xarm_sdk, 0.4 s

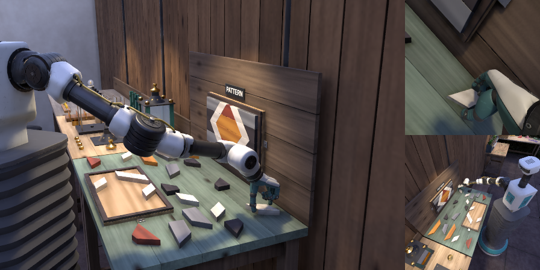R 336 -741 25, 2 -1 -100, 87 -49 2, 42, tips 15 8 124, 15 86 126, 7 43 74, -10 40 66, -21 39 59. Base. Camera -899 -1018 622, 89 36 -27, 37 -93 -1
arm.set_servo_cartesian([336.2, -741.1, 25.4, 178.7, -0.1, 60.8])
arm.set_gripper_position(369)
arm.move_thumb(15.3, 7.9, 124.2)
arm.move_index(15.0, 86.0, 125.7)
arm.move_middle(6.6, 43.2, 73.8)
arm.move_ring(-10.0, 39.8, 65.6)
arm.move_little(-21.0, 38.6, 59.3)
base.move(0.0, 0.0, 0.0)

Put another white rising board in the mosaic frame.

arm.set_servo_cartesian([336.0, -742.3, 22.9, 178.7, -0.1, 60.7])
arm.set_gripper_position(305)
arm.move_thumb(15.3, 12.9, 124.2)
arm.move_index(15.0, 83.0, 125.7)
arm.move_ring(-10.1, 40.4, 64.8)
arm.move_little(-20.7, 38.7, 59.4)
